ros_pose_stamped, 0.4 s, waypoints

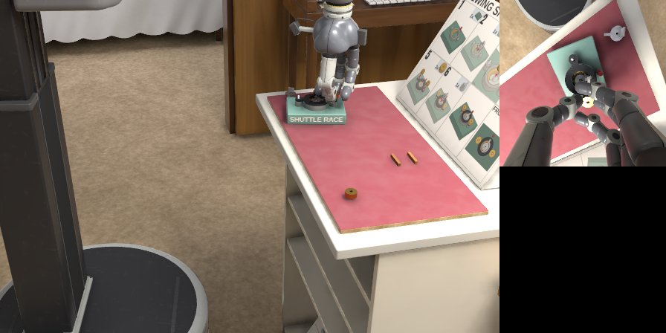R 598 -14 72, 0 0 -100, 42 91 0, 16, tips 0 -11 175, 30 -4 167, 0 28 178, -30 -4 167. Base. Camera 386 -1414 717, 2 86 -51, 100 -2 -1
pose: {position: {x: 0.5984, y: -0.0137, z: 0.0719}, orientation: {x: -0.217, y: -0.976, z: -0.001, w: 0.002}}
gripper: {position: 0.0156}
thumb: {thumb_x: 0.0000, thumb_y: -0.0112, thumb_z: 0.1753}
index: {index_x: 0.0303, index_y: -0.0036, index_z: 0.1673}
middle: {middle_x: 0.0000, middle_y: 0.0277, middle_z: 0.1779}
ring: {ring_x: -0.0303, ring_y: -0.0039, ring_z: 0.1673}
base: {forward: 0.0000, left: 0.0000, turn_left: 0.000}

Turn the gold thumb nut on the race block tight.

pose: {position: {x: 0.5993, y: -0.0118, z: 0.0719}, orientation: {x: -0.220, y: -0.975, z: -0.001, w: 0.002}}
gripper: {position: 0.0319}
thumb: {thumb_x: 0.0000, thumb_y: -0.0220, thumb_z: 0.1727}
middle: {middle_x: 0.0000, middle_y: 0.0338, middle_z: 0.1779}
ring: {ring_x: -0.0303, ring_y: -0.0035, ring_z: 0.1676}
base: {forward: -0.0004, left: 0.0000, turn_left: 0.000}
